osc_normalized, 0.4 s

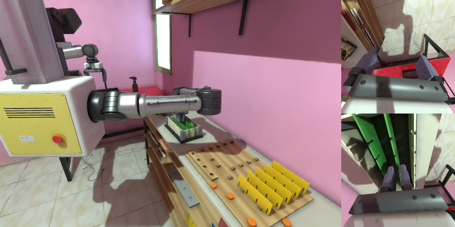R 359 -514 99, 1 1 -100, -44 90 0, 14. L 449 12 336, 0 0 -100, 0 100 0, 94. Base. Camera -563 -456 557, 91 0 -41, 0 -100 -1

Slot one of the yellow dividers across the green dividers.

[-0.308, -0.183, 0.242, -0.038, 0.090, -0.015, 0.47, 0.000, 0.000, 0.000, 0.000, 0.000, 0.000, -1.00, 0.000, 0.000, 0.000]
